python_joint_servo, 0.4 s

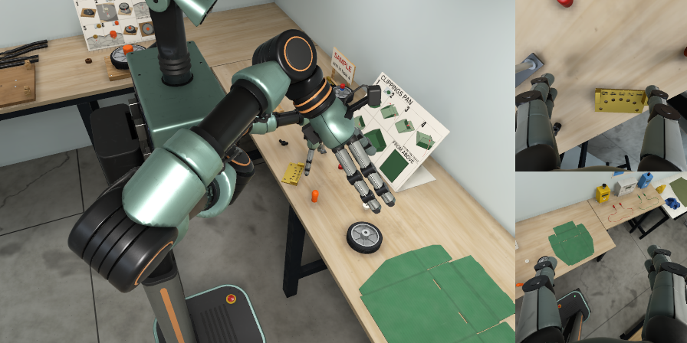R joints 55 138 137 -63 88 -40, 278 -415 1569, 52 -44 -73, -47 -86 19, 126, tips 0 -75 146, 12 74 147, -12 74 147. L joints 28 -1 57 -1 -86 48, 563 231 920, 0 0 -100, -67 -74 0, 126, tips 0 75 145, 12 -74 147, -12 -74 147. Torso joints 926. Base. Camera -62 -767 2032, 26 65 -71, 93 -37 0
right.servo_j([0.966, 2.416, 2.393, -1.100, 1.534, -0.698])
right.gripper.move(0.126)
right.move_thumb(0.000, -0.075, 0.146)
right.move_index(0.012, 0.074, 0.147)
right.move_middle(-0.012, 0.074, 0.147)
left.servo_j([0.495, -0.013, 1.003, -0.012, -1.498, 0.845])
left.gripper.move(0.126)
left.move_thumb(0.000, 0.075, 0.145)
left.move_index(0.012, -0.074, 0.147)
left.move_middle(-0.012, -0.074, 0.147)
torso.move(0.926)
base.move(0.000, 0.000, 0.000)

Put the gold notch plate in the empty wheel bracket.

right.servo_j([0.970, 2.415, 2.394, -1.099, 1.537, -0.699])
left.servo_j([0.377, -0.022, 1.183, -0.022, -1.559, 0.847])
